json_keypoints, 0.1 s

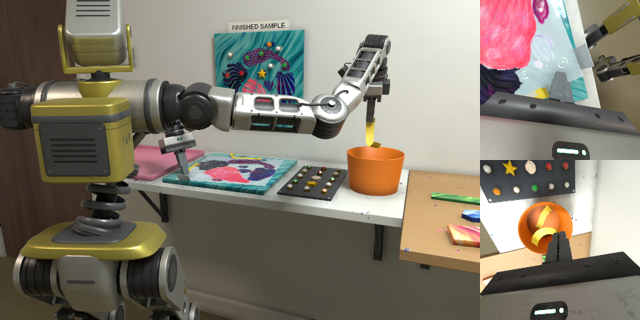R 327 -678 216, 30 -5 -95, 93 -20 30, 1. L 380 -103 32, -23 -25 -94, -66 75 -5, 0. Base. Camera -869 -394 416, 96 8 -27, 8 -100 -2
{"right": {"points": [291.6, -672.2, 330.0, 317.1, -675.8, 212.3, 337.1, -680.2, 218.7]}, "left": {"points": [407.1, -72.9, 144.3, 373.3, -95.9, 31.0, 386.4, -111.0, 32.0]}, "base": [0.0, 0.0, 0.000]}

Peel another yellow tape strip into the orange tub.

{"right": {"points": [280.1, -692.5, 326.3, 307.9, -697.9, 209.3, 326.8, -701.9, 215.7]}, "left": {"points": [406.7, -72.5, 139.9, 372.5, -95.2, 26.7, 385.6, -110.3, 27.5]}}
